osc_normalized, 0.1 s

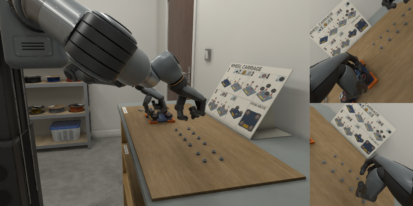R 510 -109 998, 0 0 -100, 98 19 0, 8, tips 17 29 108, 25 64 109, 6 43 75, -13 40 66. L 439 161 947, -1 0 -100, -99 13 1, 6, tips 17 -30 108, 25 -62 109, 6 -43 74, -13 -40 66. Base. Camera 243 -835 1243, 19 95 -23, 98 -19 0

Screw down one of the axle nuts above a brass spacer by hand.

[0.000, 0.000, 0.000, 0.000, 0.000, 0.000, 0.82, 0.000, 0.000, 0.000, 0.000, 0.000, 0.000, 0.000, 0.000, 0.000, 0.000, 0.000, 0.000, -0.004, 0.004, -0.001, 0.001, -0.001, 0.332, 0.91, -0.001, -0.012, 0.000, 0.001, 0.013, 0.000, 0.000, 0.000, 0.000, 0.000, 0.000, 0.000, 0.000, 0.000, 0.000]
